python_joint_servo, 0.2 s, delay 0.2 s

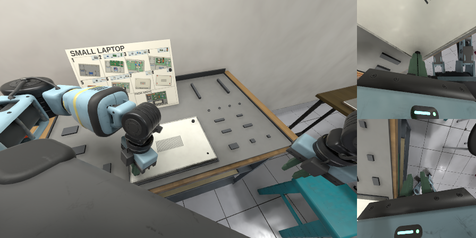R joints 116 57 -89 122 -93 89 -85, 435 -249 86, 0 0 -100, -51 -86 0, 20. L joints 105 48 -88 137 97 -100 67, 272 205 54, -34 15 -93, -40 -92 0, 0. Torso joints 378. Base. Head 21 50. Camera 197 28 476, 60 23 -77, 36 -93 0
right.servo_j([2.026, 0.995, -1.558, 2.124, -1.615, 1.556, -1.476])
right.gripper.move(0.020)
left.servo_j([1.832, 0.846, -1.544, 2.393, 1.691, -1.737, 1.164])
left.gripper.move(0.000)
torso.move(0.378)
base.move(0.000, 0.000, 0.000)
head.move(0.365, 0.872)

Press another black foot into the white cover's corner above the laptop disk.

right.servo_j([2.024, 0.995, -1.559, 2.124, -1.617, 1.554, -1.476])
left.servo_j([1.839, 0.847, -1.535, 2.398, 1.707, -1.741, 1.169])
left.gripper.move(0.005)
